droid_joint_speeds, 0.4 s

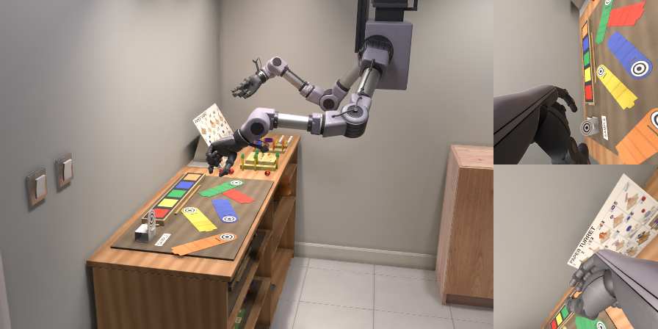R joints 29 10 98 48 -76 90, 657 -171 359, 27 96 -8, 69 -26 -67, 18, tips 15 30 124, 22 63 126, 5 63 125, -11 40 66, -27 37 60. L joints 10 56 81 62 -46 -66, 540 657 232, 37 51 -78, -75 66 7, 36, tips 16 -11 114, 24 -82 115, 5 -43 74, -11 -40 66, -27 -38 59. Torso joints 686. Base. Camera 51 2424 853, 20 -93 -31, -98 -21 0

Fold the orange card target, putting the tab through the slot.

[0.00, 0.00, 0.00, 0.00, 0.00, 0.00, 0.81, 0.000, 0.000, 0.000, 0.000, 0.000, 0.000, 0.000, 0.000, 0.000, 0.000, 0.000, 0.000, 0.000, 0.000, 0.000, -0.15, -0.32, -0.24, 0.59, -0.57, 0.37, 0.62, 0.000, 0.000, 0.000, 0.000, 0.000, 0.000, 0.000, 0.000, 0.000, 0.000, 0.000, 0.000, 0.000, 0.000, 0.000, 0.000, 0.000, 0.000, 0.000]
